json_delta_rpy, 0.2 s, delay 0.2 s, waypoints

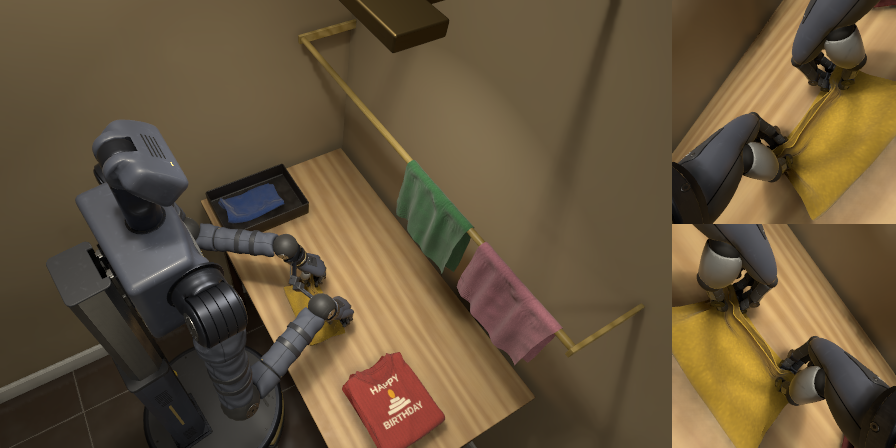R 409 -187 825, -17 -4 -98, 96 20 -18, 0, tips 16 42 122, 21 57 125, 4 57 124, -13 54 122, -28 57 109. L 428 -45 828, -15 8 -99, -87 47 17, 1, tips 15 -41 122, 21 -56 125, 4 -58 124, -12 -55 121, -28 -57 109. Base. Camera -33 -696 2248, 38 45 -81, 80 -60 4

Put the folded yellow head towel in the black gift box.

{"right": {"position": {"x": 6.6, "y": 1.4, "z": 0.7}, "rotation": {"roll": 0.0, "pitch": 0.0, "yaw": 0.2}, "grip": 0.24, "thumb": {"thumb_x": -0.8, "thumb_y": -15.3, "thumb_z": 2.0}, "index": {"index_x": 0.0, "index_y": 9.6, "index_z": 0.0}, "middle": {"middle_x": 0.0, "middle_y": 9.2, "middle_z": 1.1}, "ring": {"ring_x": 0.0, "ring_y": 12.8, "ring_z": 0.0}, "little": {"little_x": 0.6, "little_y": 12.1, "little_z": 0.0}}, "left": {"position": {"x": 5.5, "y": -3.3, "z": -0.2}, "grip": 0.24, "thumb": {"thumb_x": 0.0, "thumb_y": 13.4, "thumb_z": 2.0}, "index": {"index_x": 0.0, "index_y": -9.5, "index_z": 0.4}, "middle": {"middle_x": 0.0, "middle_y": -7.8, "middle_z": 1.2}, "ring": {"ring_x": 0.0, "ring_y": -12.0, "ring_z": 0.0}, "little": {"little_x": 0.0, "little_y": -11.5, "little_z": 0.0}}, "base": {"forward": -0.1, "left": 0.0, "turn_left": 0.0}}
